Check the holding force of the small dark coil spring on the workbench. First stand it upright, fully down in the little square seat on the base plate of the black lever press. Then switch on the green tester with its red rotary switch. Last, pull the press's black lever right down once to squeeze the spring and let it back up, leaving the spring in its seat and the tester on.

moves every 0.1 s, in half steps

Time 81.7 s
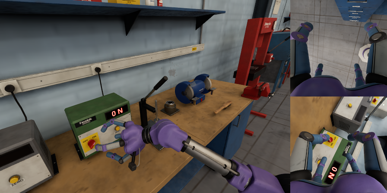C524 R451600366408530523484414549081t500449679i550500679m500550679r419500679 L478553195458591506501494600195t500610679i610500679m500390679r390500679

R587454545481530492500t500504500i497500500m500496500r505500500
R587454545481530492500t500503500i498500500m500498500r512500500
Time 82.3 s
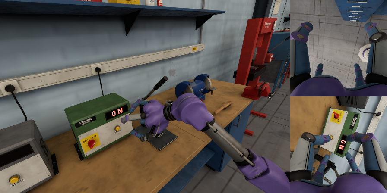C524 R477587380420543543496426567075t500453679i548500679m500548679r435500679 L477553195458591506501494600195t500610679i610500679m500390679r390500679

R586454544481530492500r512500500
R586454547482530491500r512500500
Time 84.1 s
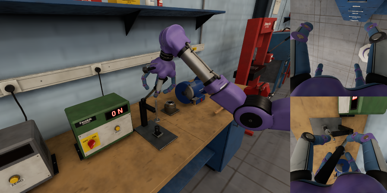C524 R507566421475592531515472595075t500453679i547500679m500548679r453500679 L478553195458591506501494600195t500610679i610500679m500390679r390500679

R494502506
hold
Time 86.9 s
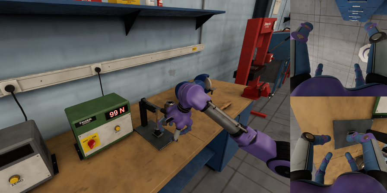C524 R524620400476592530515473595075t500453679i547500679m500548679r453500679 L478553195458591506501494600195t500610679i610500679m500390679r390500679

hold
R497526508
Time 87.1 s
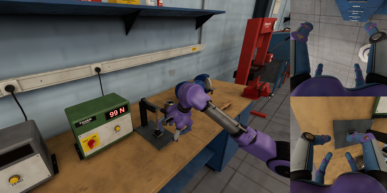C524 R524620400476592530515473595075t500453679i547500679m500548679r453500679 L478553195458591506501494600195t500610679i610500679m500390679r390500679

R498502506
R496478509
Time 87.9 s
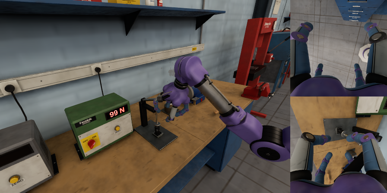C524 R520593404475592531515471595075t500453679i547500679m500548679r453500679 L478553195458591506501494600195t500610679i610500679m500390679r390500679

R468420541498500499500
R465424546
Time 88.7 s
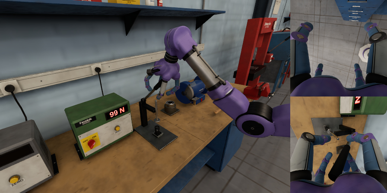C524 R511566415472590535516468594075t500453679i547500679m500548679r453500679 L478553195458591506501494600195t500610679i610500679m500390679r390500679

R531488460522500517500
R537500455526500522500
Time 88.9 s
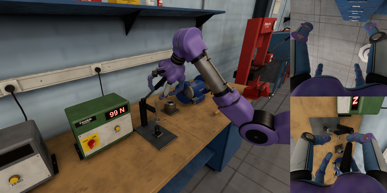C524 R514565411466584543518461590075t500453679i547500679m500548679r453500679 L477553195458591506501494600195t500610679i610500679m500390679r390500679

R537506450528500523500
R534512436527500520500
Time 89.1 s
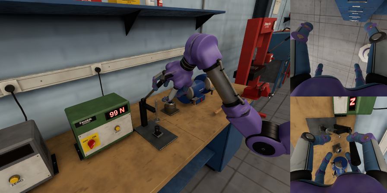C524 R518565407461578549521455587075t500453679i547500679m500548679r453500679 L478553195458591506501494600195t500610679i610500679m500390679r390500679

R529518419524500518500
R522522404516500513500
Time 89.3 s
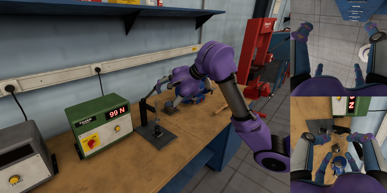C524 R521567397455568557525448582075t500453679i547500679m500548679r453500679 L478553195458591506501494600195t500610679i610500679m500390679r390500679

R513522403
R505520420
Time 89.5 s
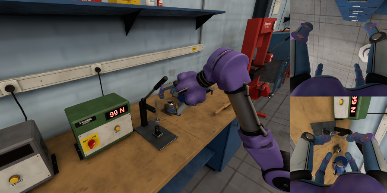C524 R522569387453567558526447581075t500453679i547500679m500548679r453500679 L478553195458591506501494600195t500610679i610500679m500390679r390500679

R501516441
R502508468500500500500
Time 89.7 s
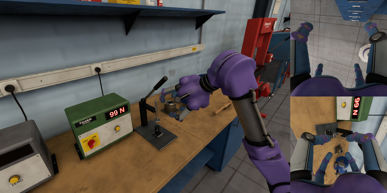C524 R523570382454567558526447581075t500453679i547500679m500548679r453500679 L478553195458591506501494600195t500610679i610500679m500390679r390500679

hold
hold
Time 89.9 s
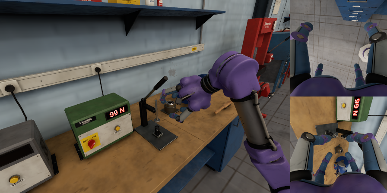C524 R523571381453566558526447581075t500453679i547500679m500548679r453500679 L478553195458591506501494600195t500610679i610500679m500390679r390500679

R497502501
hold
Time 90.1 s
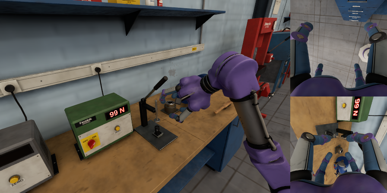C524 R522571381453567558526447581075t500453679i547500679m500548679r453500679 L478553195458591506501494600195t500610679i610500679m500390679r390500679

hold
hold
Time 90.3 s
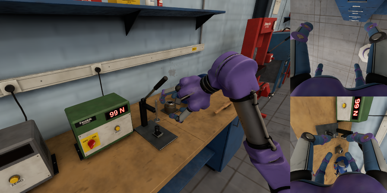C524 R522571381453567558526447581075t500453679i547500679m500548679r453500679 L478553195458591506501494600195t500610679i610500679m500390679r390500679

hold
hold
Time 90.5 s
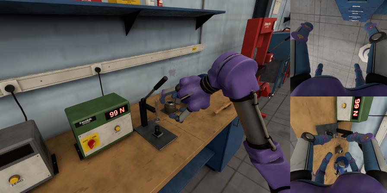C524 R522571381453567558526447581075t500453679i547500679m500548679r453500679 L478553195458591506501494600195t500610679i610500679m500390679r390500679

hold
hold
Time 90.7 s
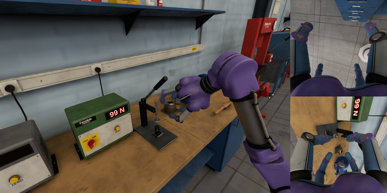C524 R522571381453567558526447581075t500453679i547500679m500548679r453500679 L478553195458591506501494600195t500610679i610500679m500390679r390500679

hold
hold
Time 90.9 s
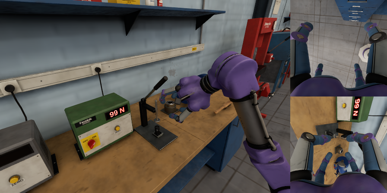C524 R522571381453567558526447581075t500453679i547500679m500548679r453500679 L478553195458591506501494600195t500610679i610500679m500390679r390500679

done
